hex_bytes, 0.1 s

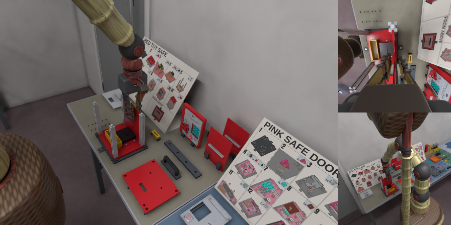R -97 579 682, 0 100 0, 81 0 58, 22. Base. Camera 1514, 4 63 77, 100 -7 0

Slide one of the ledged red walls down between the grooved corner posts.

801805774800800800D55800800800
